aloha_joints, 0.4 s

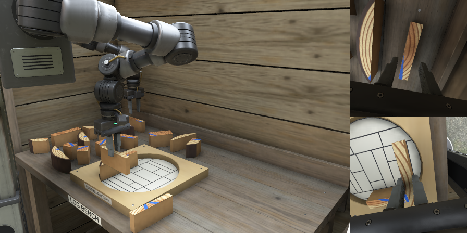R joints 79 -4 -124 132 -72 -31 115, 244 -87 147, 0 0 -100, -94 -34 -1, 16. L joints 70 51 -97 68 -65 -3 34, 518 497 111, 0 0 -100, 95 31 0, 41. Torso joints 945. Base. Camera 6 -1035 556, 42 86 -29, 89 -45 -1
[1.217, 0.896, -1.684, 1.180, -1.129, -0.059, 0.600, 0.38, 1.373, -0.071, -2.167, 2.309, -1.256, -0.537, 2.003, 0.15, 0.945, 0.000, 0.000, 0.000]

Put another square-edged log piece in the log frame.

[1.217, 0.895, -1.685, 1.177, -1.128, -0.058, 0.599, 0.38, 1.369, -0.067, -2.168, 2.305, -1.254, -0.539, 1.995, 0.06, 0.945, 0.000, 0.000, 0.000]
